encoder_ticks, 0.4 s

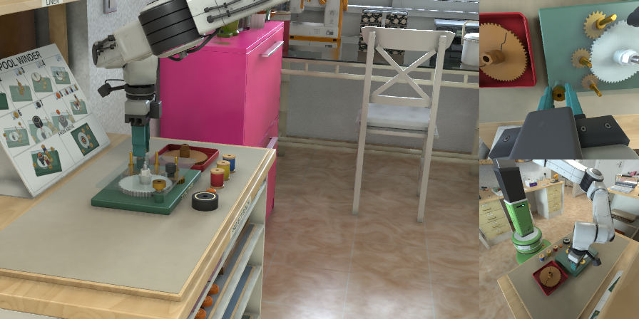R joints -32 70 104 81 -72 -74 120, 802 -119 75, -1 0 -100, -11 99 0, 25. Torso joints 513. Base. Camera 281 1294 554, 19 -93 -32, -98 -21 3
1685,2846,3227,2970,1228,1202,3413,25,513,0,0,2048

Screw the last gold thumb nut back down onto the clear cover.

1689,2856,3239,2966,1216,1213,3605,40,513,0,0,2048
